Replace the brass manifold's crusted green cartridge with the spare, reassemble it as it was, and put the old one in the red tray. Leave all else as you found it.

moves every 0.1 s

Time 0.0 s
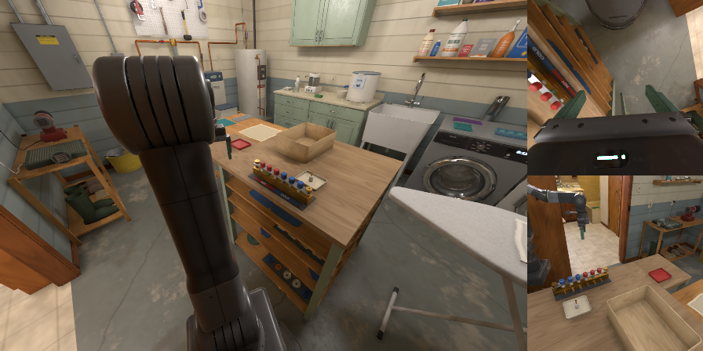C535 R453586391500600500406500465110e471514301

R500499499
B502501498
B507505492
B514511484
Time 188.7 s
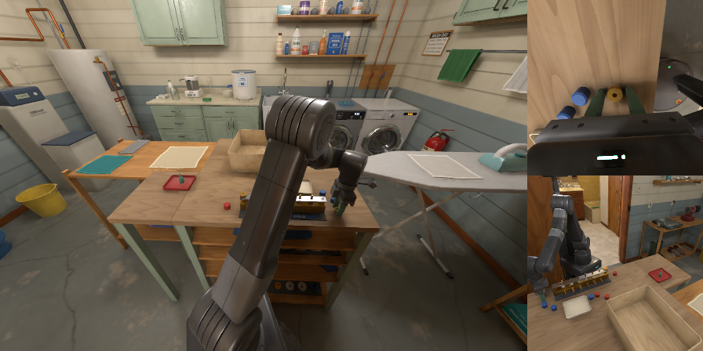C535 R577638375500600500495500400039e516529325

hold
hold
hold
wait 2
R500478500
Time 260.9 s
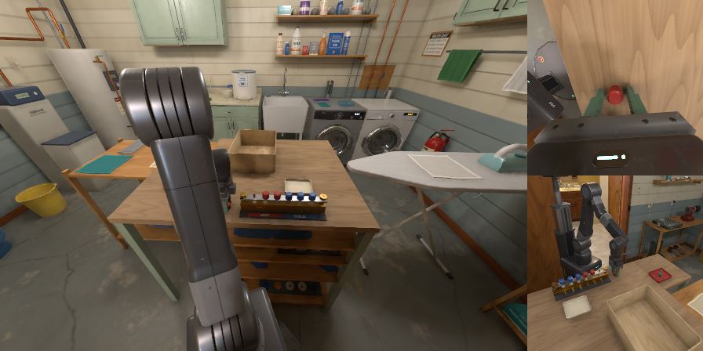C535 R462638381501600500505500600042e468517312

hold
R500499499500500500460
R500499500500500500460
R500500500500500500460
hold
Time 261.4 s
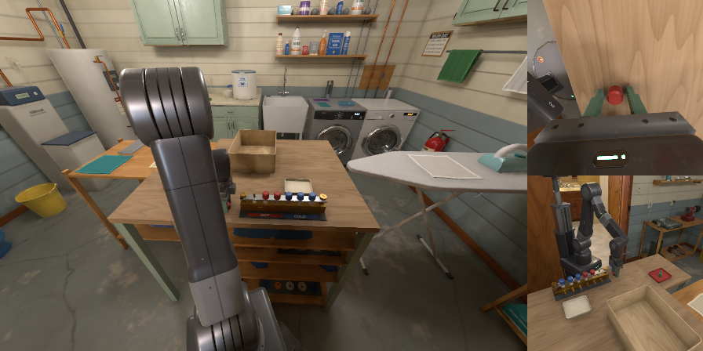C535 R461638381501600500505500600042e468517313

hold
R501499499500500500473
hold
hold
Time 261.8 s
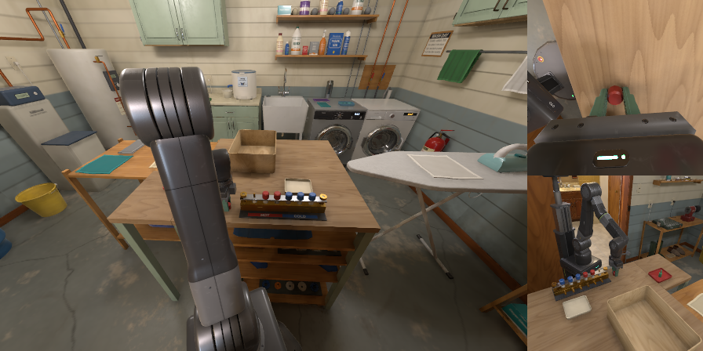C535 R462638381501600500505500600027e468517312

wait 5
R500500500
hold
hold
hold
R500478499
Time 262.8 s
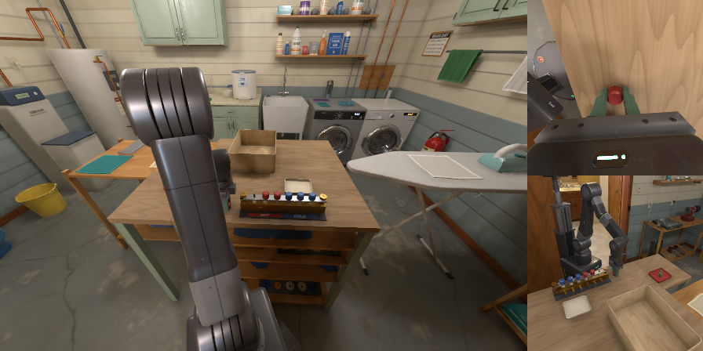C535 R462637381501600500505500600027e468517312

R500456499
R501451498
R503457499
R514464499
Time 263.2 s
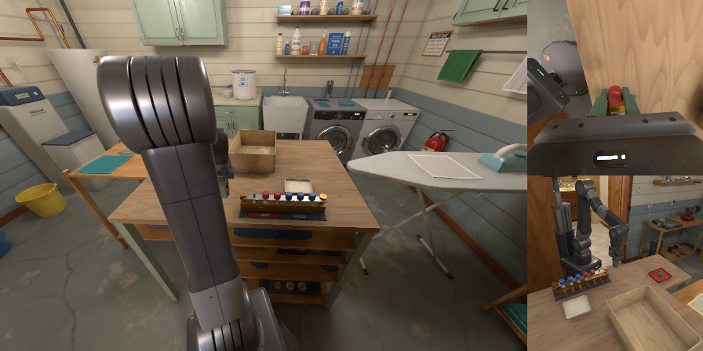C535 R462619381501600500505500600027e472514301

R526472498
R535484498
R540495497
R542500497
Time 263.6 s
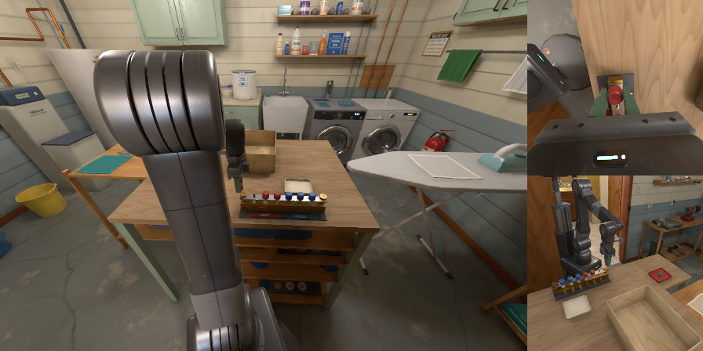C535 R479611380500600500505500600027e476513296

R541502497
R531504498
R519505499
R508504499
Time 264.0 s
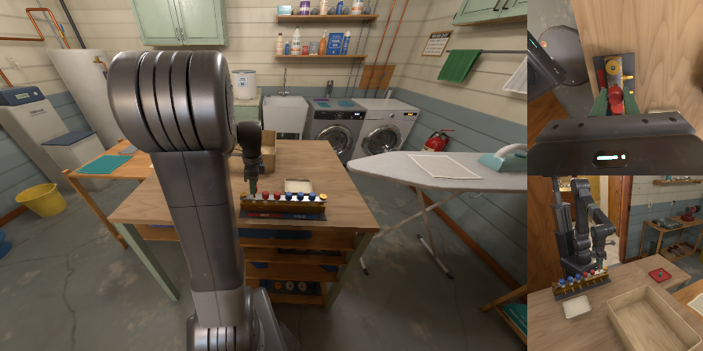C535 R490613379500600500505500600027e479513297

hold
hold
hold
R499503500
R499508500500500501500
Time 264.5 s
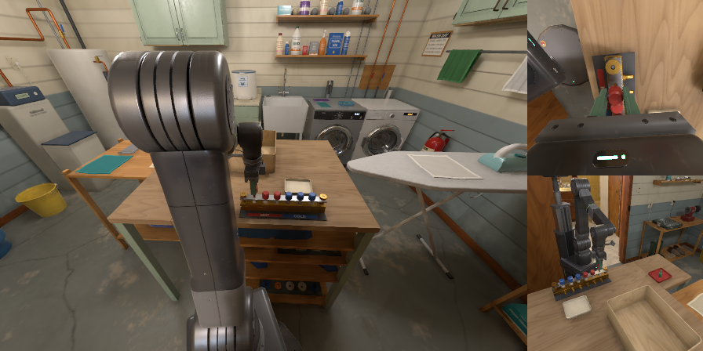C535 R491614379501600500505500600027e479513298

R499510500
R500510499
R500512499
R500513499
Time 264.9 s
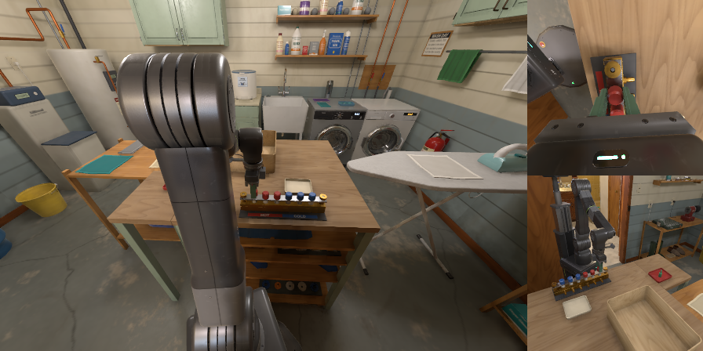C535 R490618379500600500505500600027e479514300

R500508500
hold
hold
R500500499
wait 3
R500500500500500500515
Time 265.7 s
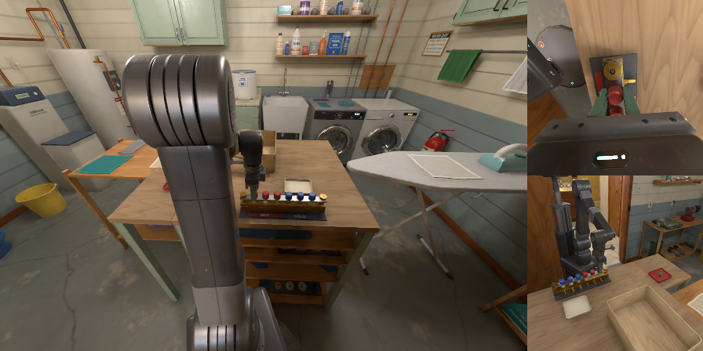C535 R491621379500600500505500600027e479514301

hold
hold
hold
R500493499
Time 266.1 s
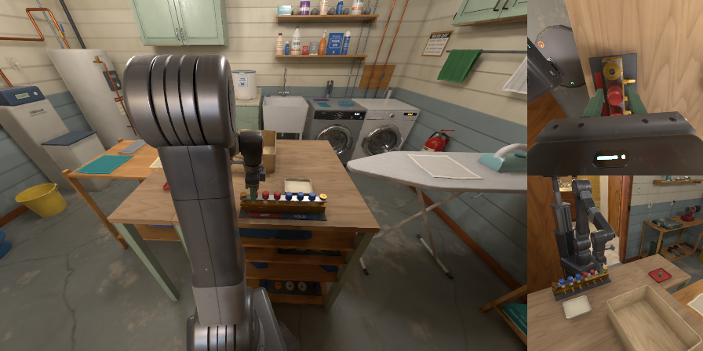C535 R491621379500600500505500600042e479514301

R500477499
R499464499500500500518
R499458499
R499459494
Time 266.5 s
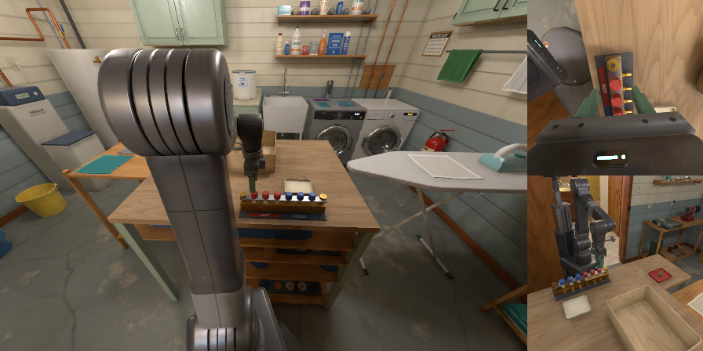C535 R490607379500600500505500600060e479513295

R499465483
R499475471
R498488462
R497496460
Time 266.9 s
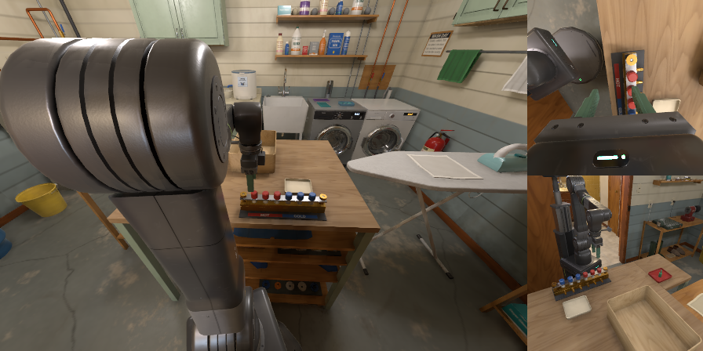C535 R490596366500600500505500600060e480511280

R498499465
R499500475
R499501488
hold
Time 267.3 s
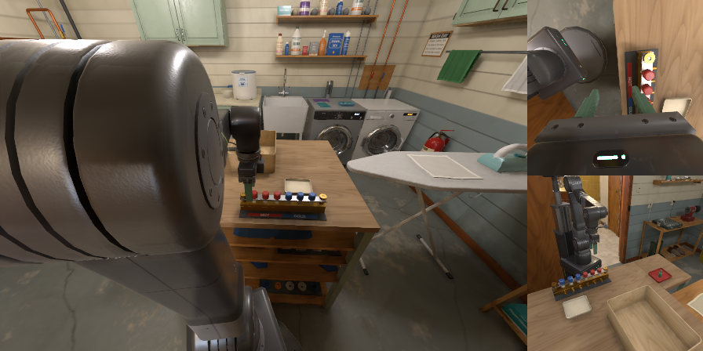C535 R489596357500600500505500600060e481512268

hold
hold
hold
hold
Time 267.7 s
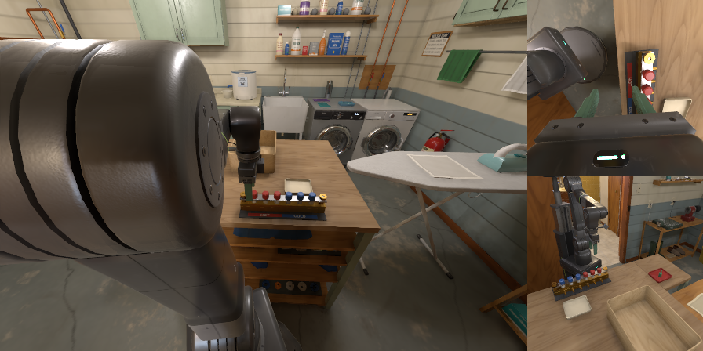C535 R489596357500600500505500600060e481512268

hold
hold
hold
hold
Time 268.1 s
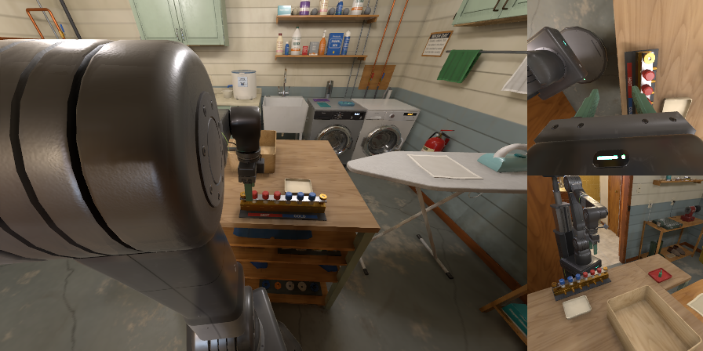C535 R489596357500600500505500600060e481512269

done
